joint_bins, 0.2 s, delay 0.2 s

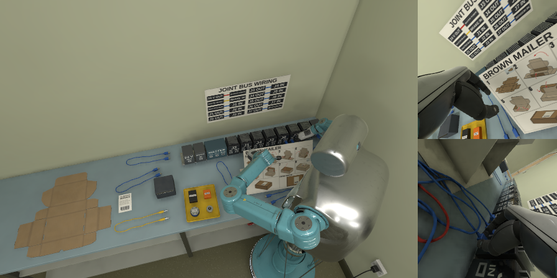R joints -14 52 -1 49 125 -48 -128, 269 -583 49, 25 -17 -95, 68 73 4, 3, tips 17 33 124, 16 59 126, 6 45 63. L joints 73 5 -96 100 36 -72 73, 385 -109 273, 0 0 -100, -85 52 0, 17, tips 15 -25 124, 15 -69 125, 7 -43 74. Torso joints 533. Base. Camera 72 660 1492, 40 -49 -78, -82 -58 -5

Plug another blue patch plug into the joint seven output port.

129 128 128 127 127 129 128 0 129 134 123 129 123 123 128 128 128 128 128 128 128 128 128 128 43 128 128 128 128 128 128 128 128 128 128 128 128 128
